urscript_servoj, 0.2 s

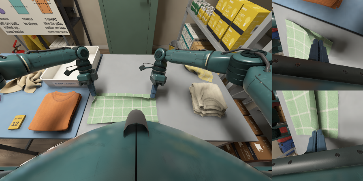R joints 79 19 -104 63 119 -87 -51, 440 -88 862, -55 18 -82, 84 6 -54, 2. L joints 78 38 -99 73 107 -89 -58, 451 228 864, -44 -13 -89, 90 -3 -43, 2. Torso joints 426. Base. Head 0 53. Camera 104 0 1346, 61 0 -79, 0 -100 0
servoj([1.3720, 0.3326, -1.8105, 1.1007, 2.0775, -1.5236, -0.8949]) # right
rq_move(251) # right
servoj([1.3681, 0.6650, -1.7360, 1.2672, 1.8676, -1.5505, -1.0121]) # left
rq_move(251) # left
set_torso([0.426])
set_base([0.000, 0.000, 0.0000])
set_head([0.0002, 0.9187])

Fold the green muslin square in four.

servoj([1.3405, 0.2593, -1.8073, 0.9403, 2.0704, -1.5658, -0.9709]) # right
rq_move(250) # right
servoj([1.3495, 0.5939, -1.7410, 1.1478, 1.8480, -1.5625, -1.0577]) # left
rq_move(255) # left
